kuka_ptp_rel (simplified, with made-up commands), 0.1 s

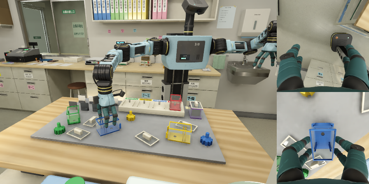R joints 82 63 -92 51 93 -81 -35, 507 -558 918, 0 0 -100, 92 38 0, 58, tips 19 -37 131, 19 37 131, -19 37 131, -19 -37 131. L joints 118 103 -89 125 -78 116 -65, 301 419 1110, 0 0 -100, 0 -100 0, 112, tips 19 66 131, 19 -66 131, -19 -66 131, -19 66 131. Torso joints 720. Base. Camera 1158 -514 1281, -93 14 -34, 15 99 0

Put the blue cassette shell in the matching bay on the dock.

R: GRIP(40.2)
R: SET_thumb({thumb_x 0.0, thumb_y 1.5, thumb_z 0.0})
R: SET_index({index_x 0.0, index_y 2.9, index_z 0.0})
R: SET_middle({middle_x 0.0, middle_y 2.9, middle_z 0.0})
R: SET_ring({ring_x 0.0, ring_y -3.2, ring_z 0.0})
